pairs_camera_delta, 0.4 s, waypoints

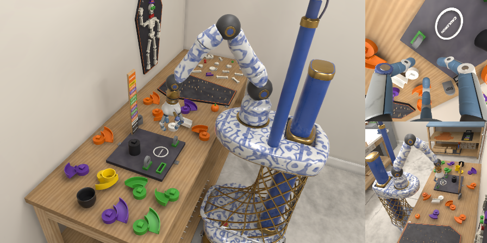R -65 19 1462, -11 76 64, -97 -21 8, 53, tips 0 -34 147, 30 17 147, -30 18 147. Base. Camera 999, 5 -80 -59

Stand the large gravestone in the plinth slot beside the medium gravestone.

position x=-73 y=-49 z=+51 rotation rx=-1.6 ry=-19.6 rz=-14.8 grip=-1 thumb thumb_x=+0 thumb_y=+0 thumb_z=+0 index index_x=+0 index_y=+0 index_z=+0 middle middle_x=-1 middle_y=+0 middle_z=+0 | base forward=+0 left=+0 turn_left=+0.0
